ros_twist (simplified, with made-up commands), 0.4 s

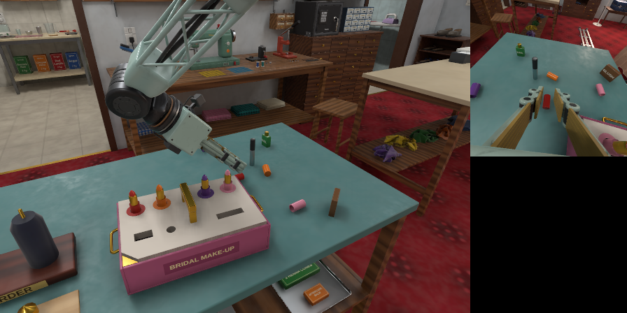R 820 426 69, 2 -71 -71, -100 -4 1, 30. Camera 228 739 478, 76 -41 -50, -47 -88 0

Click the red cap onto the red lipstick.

twist: {linear: {x: 0.001, y: -0.001, z: -0.008}, angular: {x: 0.00, y: 0.00, z: 0.00}}
gripper: {position: 0.030}
